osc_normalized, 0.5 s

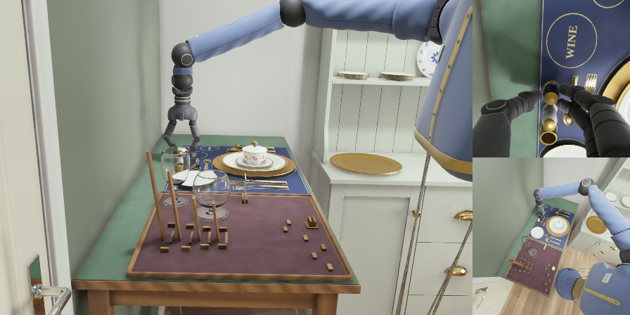R 926 -464 56, -1 1 -100, -98 -18 1, 28, tips 0 -29 177, 15 22 178, -15 21 178. Base. Camera 474 1110 510, 15 -95 -28, -99 -16 3

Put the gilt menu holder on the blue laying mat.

[-0.170, 0.159, 0.568, -0.015, -0.004, 0.008, 0.48, 0.000, -0.005, 0.000, 0.000, 0.036, 0.000, 0.000, 0.047, 0.000, 0.000, 0.000, 0.000]
